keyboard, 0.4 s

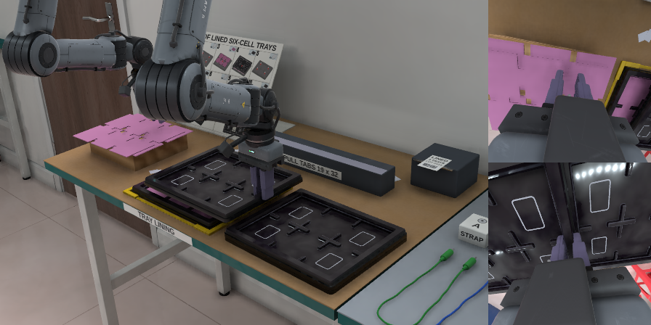R 0 666 1259, 1 100 -1, 70 -1 -71, 15. L -284 630 1682, 15 98 14, 71 0 -70, 24. Base. Camera 732, -3 42 90, 100 7 0

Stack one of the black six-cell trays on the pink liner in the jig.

R> a36 f17 w38 x15
